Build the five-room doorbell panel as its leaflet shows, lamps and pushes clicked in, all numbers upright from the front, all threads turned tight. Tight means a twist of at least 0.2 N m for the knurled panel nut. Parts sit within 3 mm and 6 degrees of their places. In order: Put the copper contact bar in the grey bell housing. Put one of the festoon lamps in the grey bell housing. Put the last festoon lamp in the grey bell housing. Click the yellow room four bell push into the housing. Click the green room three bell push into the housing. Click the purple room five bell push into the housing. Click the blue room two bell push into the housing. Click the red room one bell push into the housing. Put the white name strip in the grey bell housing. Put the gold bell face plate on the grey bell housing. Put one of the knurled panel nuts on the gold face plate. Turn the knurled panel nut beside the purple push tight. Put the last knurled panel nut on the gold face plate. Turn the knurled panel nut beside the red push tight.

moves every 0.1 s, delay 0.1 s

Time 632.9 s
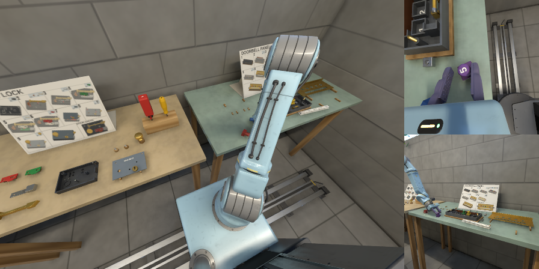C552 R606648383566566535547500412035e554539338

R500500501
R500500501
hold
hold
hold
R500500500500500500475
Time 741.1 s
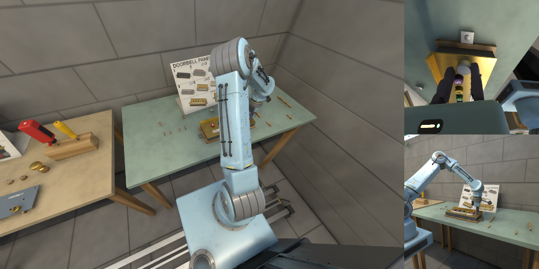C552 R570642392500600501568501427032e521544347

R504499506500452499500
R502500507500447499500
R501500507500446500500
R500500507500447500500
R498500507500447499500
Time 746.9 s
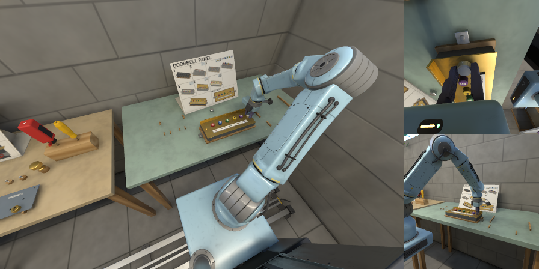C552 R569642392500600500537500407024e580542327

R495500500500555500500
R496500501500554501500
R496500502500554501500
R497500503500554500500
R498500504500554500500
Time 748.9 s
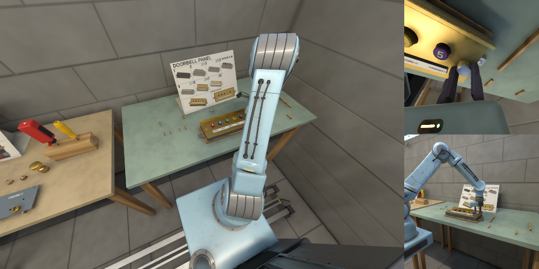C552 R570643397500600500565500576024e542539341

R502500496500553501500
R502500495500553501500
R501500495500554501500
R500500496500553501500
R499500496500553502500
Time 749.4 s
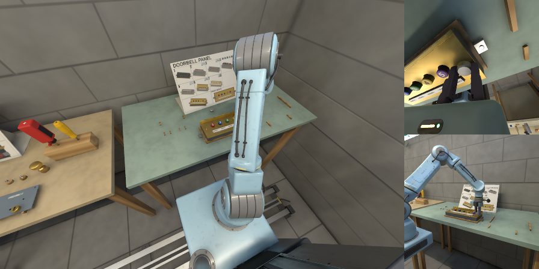C552 R571643395501600500600499494024e533540343

R498500496501550501500
R498500498501539501500e479507507
R499500499501527501500e480509508
R500500500500513500500
hold
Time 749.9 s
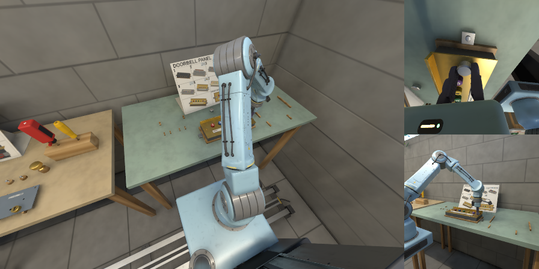C552 R570643392500600500565500424024e522544347

hold
R500500500500500500500
hold
hold
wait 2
R500500500500500500510
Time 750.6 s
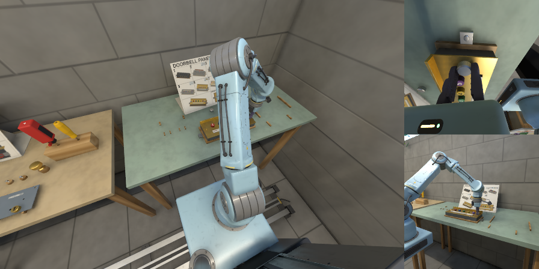C552 R570643392500600500562500421024e520545348

R500500500500500500507
hold
hold
R501500501500493500500e499501501
R503500500501482500500e501501501
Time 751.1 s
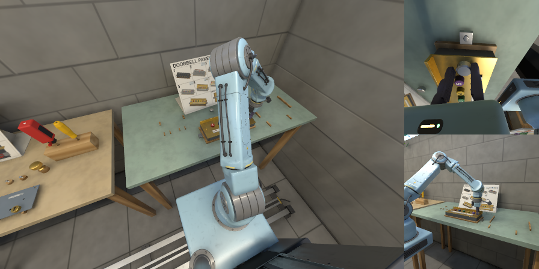C552 R570643392500600500565500424032e520545348

R504500501501469500500
R505500503500455499500
R504499506500447499500
R501499508500446499500
R500500508500445499500
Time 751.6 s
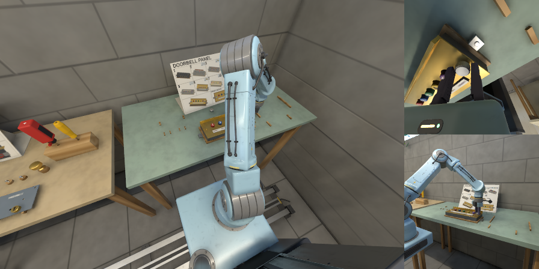C552 R572643395500600501600500498032e529542346

R499500507500445499500
R497500507500445500500
R495500506500446500500e520495494
R494500505500445499500e519495493
R494499503500446499500
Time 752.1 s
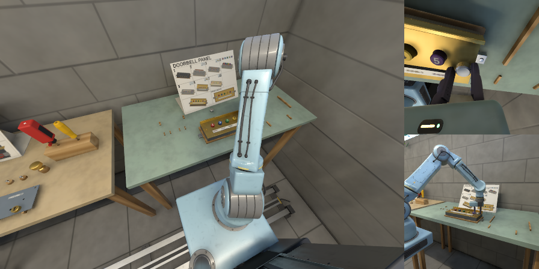C552 R570643398500600501560500580032e538540343

R493500502500446499500
R493500501500445499500
R493500499500446499500
R493500498500445499500
R494500496500444499500
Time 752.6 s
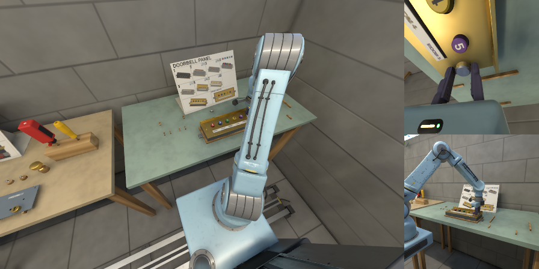C552 R567643398500600501460499591032e546538340

R494500495499445500500
R495500494500446499500
R497500493500446499500
R499500492500445499500e520499490
R501501493500446500500
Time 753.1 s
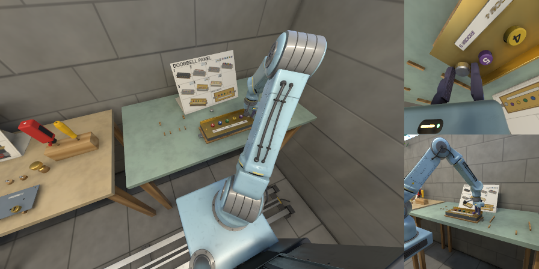C552 R564643395500600501400500509032e554537335

R502500493500446500500
R503500493500445499500
R505500494500445499500
R506500495500446499500
R506501497500445500500
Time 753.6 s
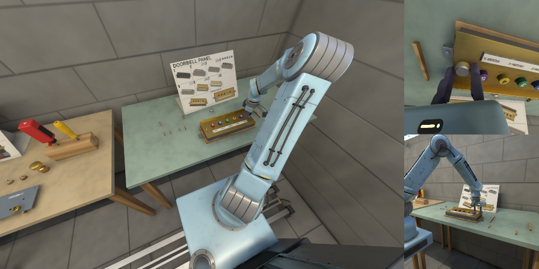C552 R566643392500600501443500418032e564537331

R507500498500446500500
R507500500500452499500
R505500502500462499500
R502501503500477500500
R501501501500490500500
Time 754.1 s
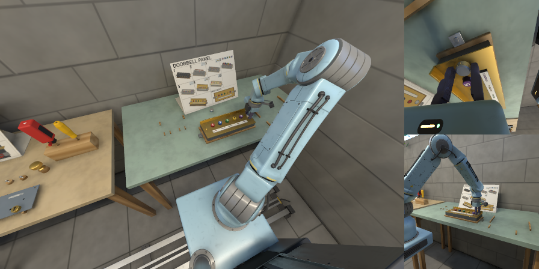C552 R569643392500600501528501404032e574540328

hold
R500499500
hold
R500500500500501500469
hold
hold
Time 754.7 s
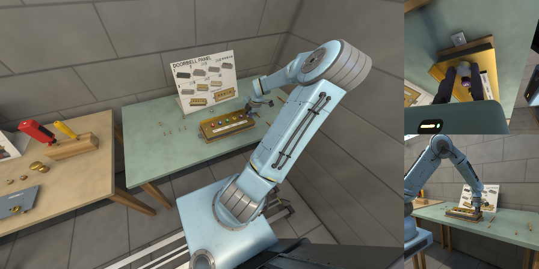C552 R569643392500600501530501404026e574540328

hold
hold
hold
R500500499500506501500
R498500500500517501500
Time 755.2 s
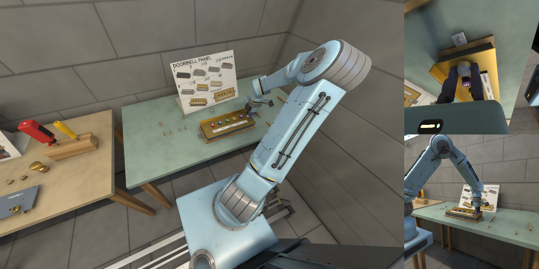C552 R569643392500600501529501404025e574540328

R497500500500531501500e493498503
R496500501500544501500
R495499502500552501500
R495499503500553500500
R496499504500554500500
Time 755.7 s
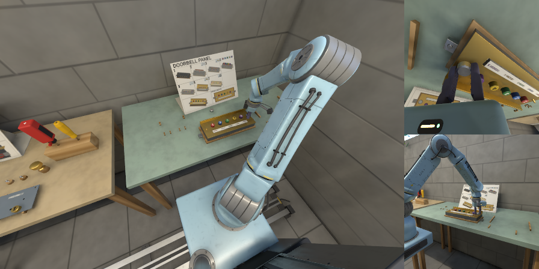C552 R567643392499600501457501410025e569538330

R497499504500554501500
R498499505500554501500
R498499505500553501500
R500499506500553501500
R501499506500553501500
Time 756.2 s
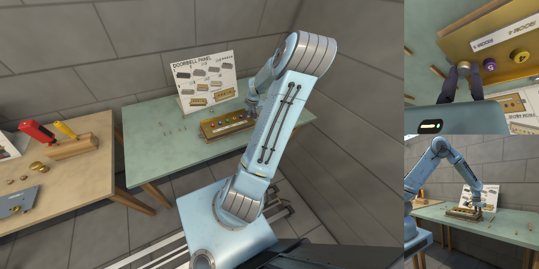C552 R565643395500600501400500491025e558536334

R502499505500553502500e488501506
R503499505500553502500e490502506
R504499504500554501500e488502506
R504499503500554501500
R505499502500553501500
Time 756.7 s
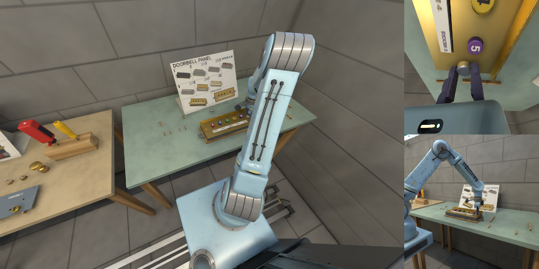C552 R566643397501600501442500581025e549537338

R505499501501553501500
R505499500501553501500
R505499499501554501500
R504499499501547501500
R503499498501536501500
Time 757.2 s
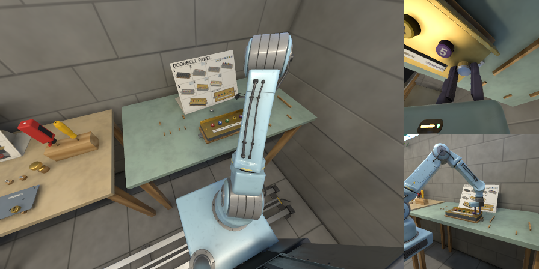C552 R570643398501600500545499589025e539539342

R502499499501525501500
R501499499500516501500
R500499500500511500500
R500499500500509500500
R500499500500509501500
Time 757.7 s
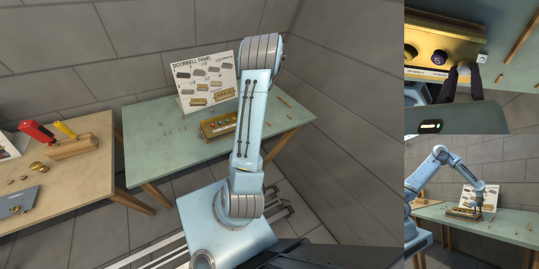C552 R570643397501600501570499572025e537540343

R500499500500510501500
R500499500500510500500
R500499500500509500500
R500499500500508501500
R500499500500506501500
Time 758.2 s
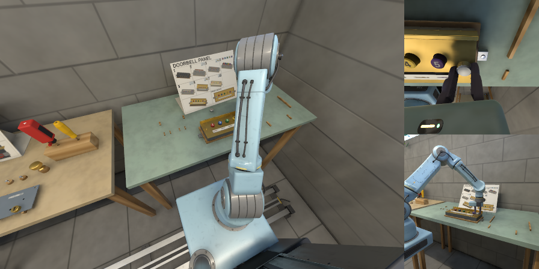C552 R571643397500600500581499558025e535540344

R500499500500504500500
R500499500500503500500
R500499500500503500500
R500499500500504500500
R500499500500504500500
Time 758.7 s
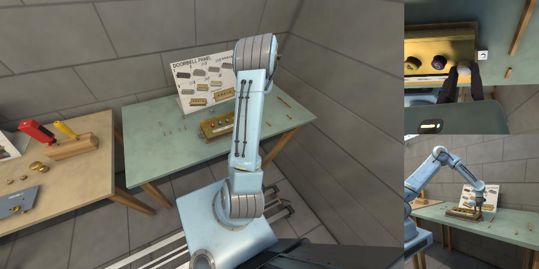C552 R571643396500600500586500552025e534540344

R500499500500504500500
R500499500500504500500
R500499500500504500500
R500499500500504500500
R500499500500504500500
